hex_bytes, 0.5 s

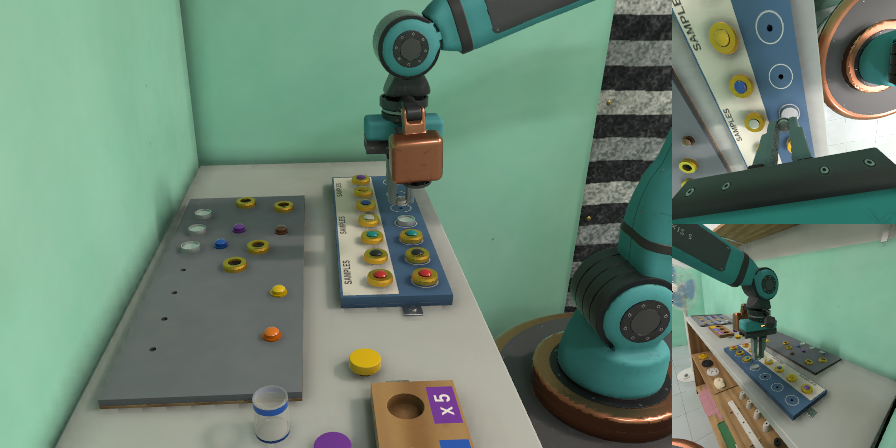R 94 349 864, 0 100 0, 100 0 4, 16. Camera 414, -1 42 91, 100 2 0

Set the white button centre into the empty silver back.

80781D862800800800E54
